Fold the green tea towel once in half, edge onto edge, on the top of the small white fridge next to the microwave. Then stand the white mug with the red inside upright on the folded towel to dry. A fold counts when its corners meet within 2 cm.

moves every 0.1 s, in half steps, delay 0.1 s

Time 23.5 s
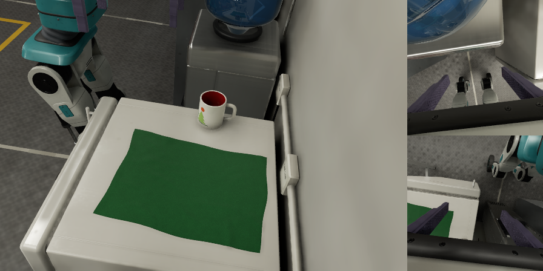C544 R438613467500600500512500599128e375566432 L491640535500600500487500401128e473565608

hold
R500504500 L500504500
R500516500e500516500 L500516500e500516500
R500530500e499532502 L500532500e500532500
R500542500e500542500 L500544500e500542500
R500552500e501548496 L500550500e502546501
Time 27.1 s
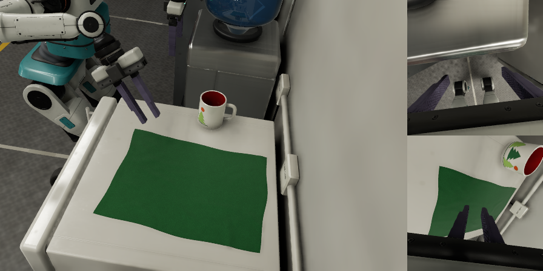C544 R486656416555575464580440498030e375610427 L491667535500600500487500401128e473592608

R585508466523558469500
R591510474534556468500e619636498
R596508486538554467500e626610519
R600502499538552469500e628584534
R602502506538552469500e624560546
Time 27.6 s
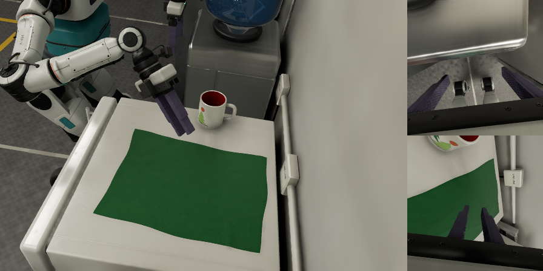C544 R511658411555572459546432442030e407642429 L491667535500600500487500401128e473592608

R606500509538552469500
R606500509538552469500
R606500509540552470500e598498557
R605502511540552470500e587476554
R603502511538552469500e579458552
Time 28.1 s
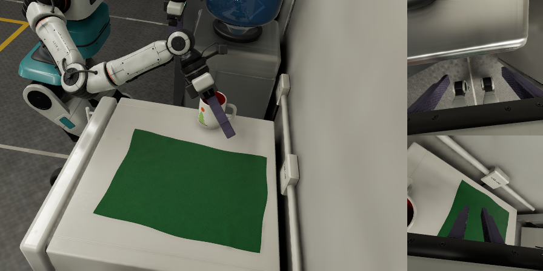C544 R540658413555573459492456411030e437644444 L491667535500600500487500401128e473592608

R595506508538552469500e565450550
R583514507538550469500e555452549
R569532507533544472500e545464546
R555546505527536477500e534478543
R534544504519526483500e523490529
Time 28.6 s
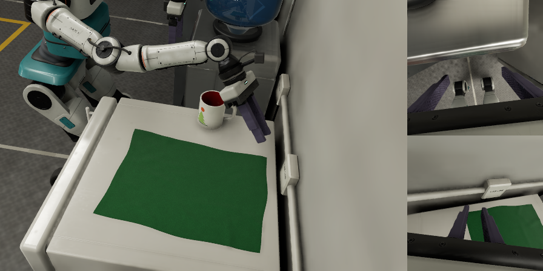C544 R562664415555572458446492416030e453632458 L491667535500600500487500401128e473592608

R516532502513516489500
hold
R500506500502502499500
hold
R500502500
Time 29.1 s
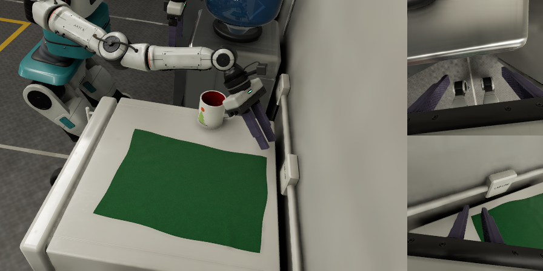C544 R564668415555572458439500420030e454632460 L491667535500600500487500401128e473592608

hold
R502502501
R502508501
R504518501
R506534500
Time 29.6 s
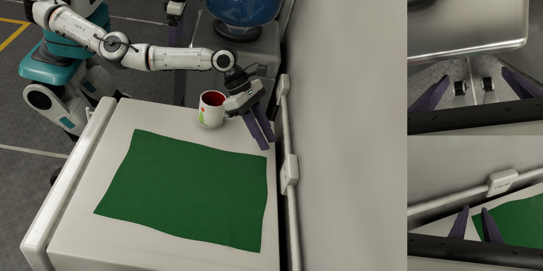C544 R564670415555572458440500420030e455632461 L491667535500600500487500401128e473592608

R508544500
R506542500
R504534501
R502524499
R501516498
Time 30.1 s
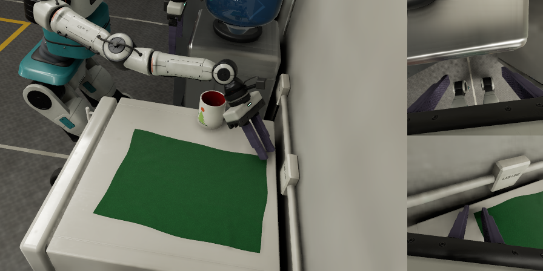C544 R566680415555572458440500420030e456634464 L491667535500600500487500401128e473592608

R500508500
R498506499500498500500
hold
hold
R497506497502502501494
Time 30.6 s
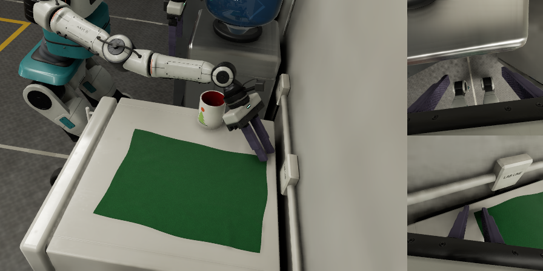C544 R566680415556571458440500420030e456635463 L491667535500600500487500401128e473592608

R495508495502502501488
R493508494
R492508491499500502483
R494508492
R494508492502500501496
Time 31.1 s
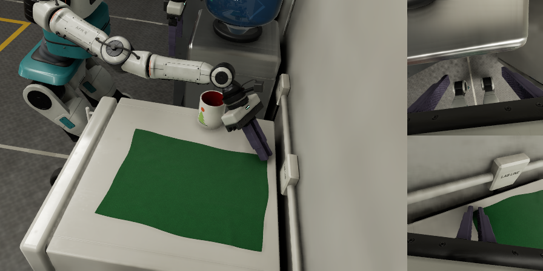C544 R565680414556571458440500420012e455636462 L491667535500600500487500401128e473592608

R492508491
R494508492
R495508495
hold
hold
R497508497499500502495
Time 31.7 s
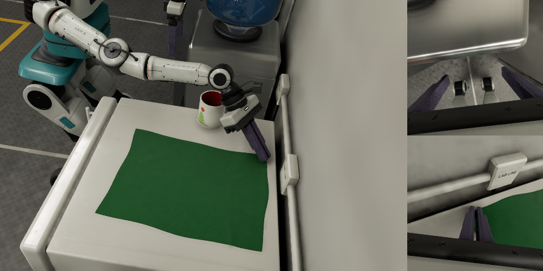C544 R564680413557571458440501420005e454637460 L491667535500600500487500401128e473592608

hold
hold
hold
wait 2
R490500497501502502500
R483488495503504503500e489492480
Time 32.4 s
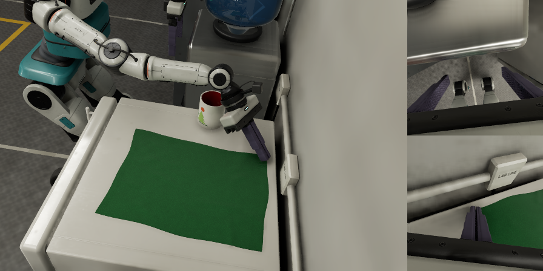C544 R563680413556572458440500420002e453637459 L491667535500600500487500401128e473592608

R473466492503504503500
R461444491503506503500
R449432490505508504500
R441424487507510504500
R437420486512518503500
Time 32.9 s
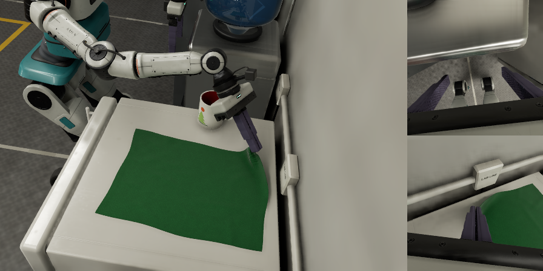C544 R552665410551575458435502424002e445633448 L491667535500600500487500401128e473592608

R433422487514526502500
R430424489514530502500
R427426487516532501500
R423430493518536501500
R417438499518540501500
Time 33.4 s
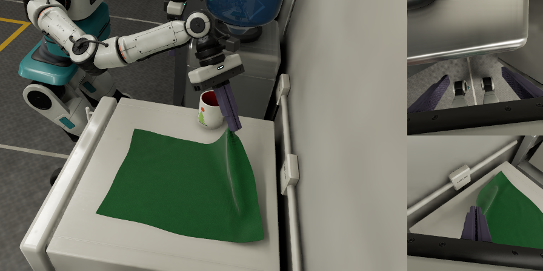C544 R532645407539581456416511447001e440625443 L491667535500600500487500401128e473592608

R412450510516546502500e481466486
R408464516514552502500e480462484
R409480520513554504500e473466484
R412496525515554504500e471468484
R412514525512554501500e458474478
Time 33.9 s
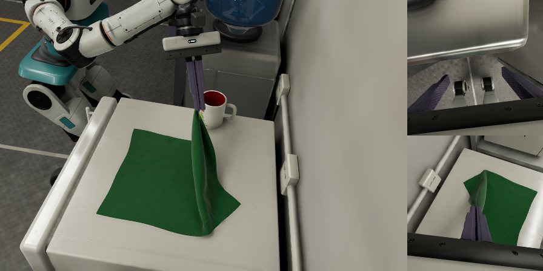C544 R510636411519587454402514487001e434618439 L491667535500600500487500401128e473592608

R412530523506554500500e446474472
R416544524504554499500e444470476
R422550526505552497500e450474479
R428554527503550497500e459490484
R435556529502548494500e466498486
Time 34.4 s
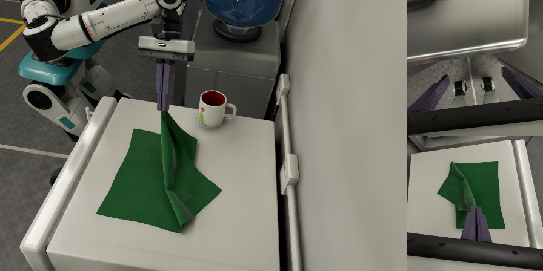C544 R485648418497589454410517540001e418610431 L491667535500600500487500401128e473592608

R445558532500544494500e474498490
R451558532498540493500e479496494
R458560532497534495500
R467562530499528496500
R474558524499520496500
